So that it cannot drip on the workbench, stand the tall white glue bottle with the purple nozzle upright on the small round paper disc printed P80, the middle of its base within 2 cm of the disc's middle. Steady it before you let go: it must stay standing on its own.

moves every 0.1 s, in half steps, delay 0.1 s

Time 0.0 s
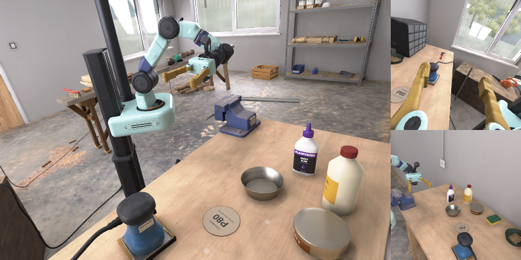C526 R484545417433513427426494567100e480511468

hold
R509506493501496498500
R523516481504488495500
R538526470509480495500
R549532463511472494500
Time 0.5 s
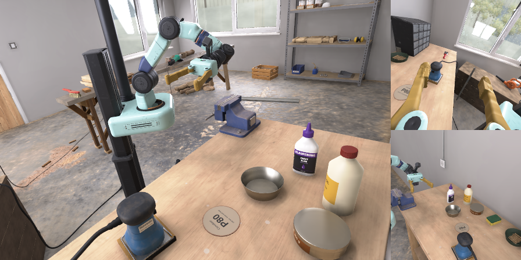C526 R487547415437515424422494563100e481512467

R560536462512468492500
R567536462513466490500
R570536465514464493500
R570536470513462494500
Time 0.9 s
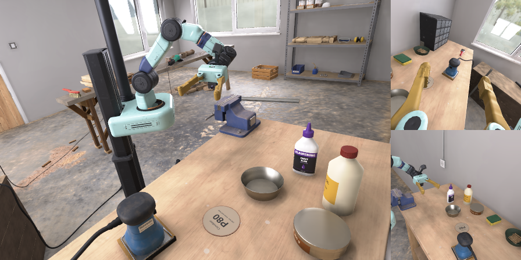C526 R500554407456525414410494544100e482513466

R573534473513462494500
R573532477513464494500
R573532484513464494500
R573532488512462496500
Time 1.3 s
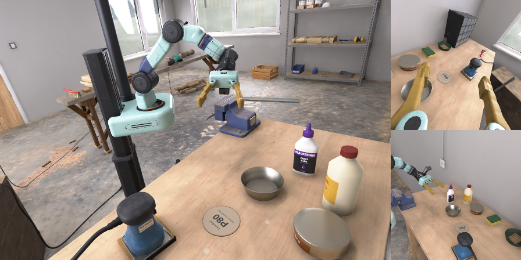C526 R515561402479535408402494520100e484514465

R574530493512462498500
R572528496512462498500
R570528502512462498500
R571528506512462498500
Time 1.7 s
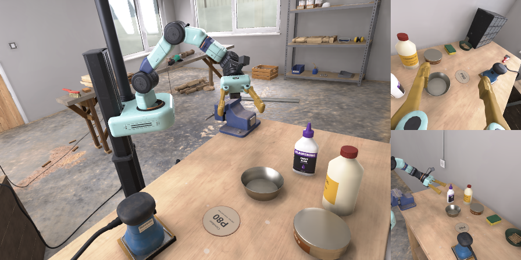C526 R530568400504542409400495493100e485516464

R568528512511462500500
R565526515511462500500
R563526521511462500500
R561526524511462500500
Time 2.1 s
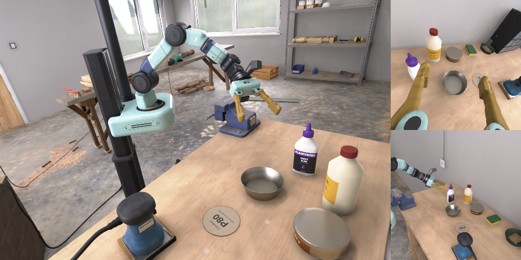C526 R543574403527549417405496468100e486517463

R558526527510462502500
R555524530511462504500
R548522532509464504500
R541520531510468502500
